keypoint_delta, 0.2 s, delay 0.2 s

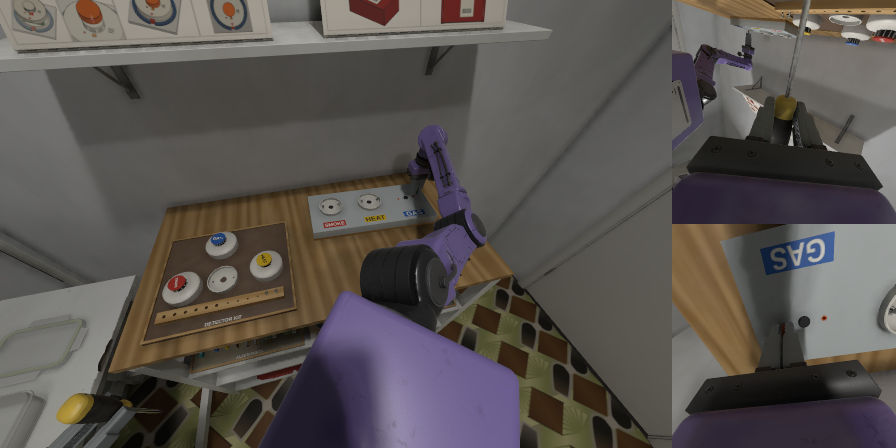R 306 567 663, 0 100 0, -98 0 -19, 7. L -344 453 10, 46 6 89, -89 0 46, 28. Base. Head -62 49. Camera 646, 0 76 66, 100 0 0

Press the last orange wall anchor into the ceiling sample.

R500504500493499499506499502 L500500500525500487475500513 B500500500
